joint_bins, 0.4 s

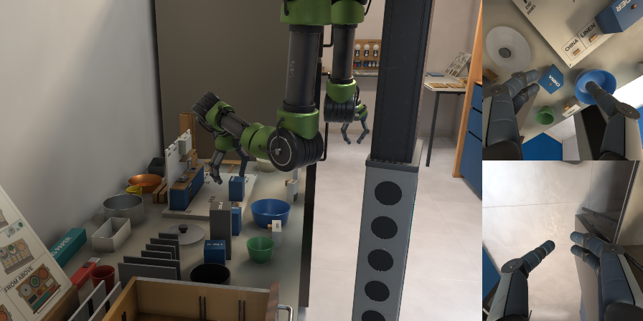R joints 78 1 99 -40 -94 -100, 92 -621 151, 0 0 -100, 96 29 0, 23, tips 0 -21 146, 12 20 147, -12 20 147. L joints -26 -4 107 41 -102 94, 362 6 168, 1 -1 -100, -51 -86 0, 71, tips 0 45 145, 12 -43 147, -12 -43 146. Torso joints 838. Base. Camera -191 1126 640, 39 -86 -32, -91 -42 0

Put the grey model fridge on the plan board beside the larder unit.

128 128 128 128 128 128 48 128 128 128 128 128 128 128 128 128 191 79 180 122 150 160 145 128 128 128 128 128 128 128 128 128 128 128 128 128
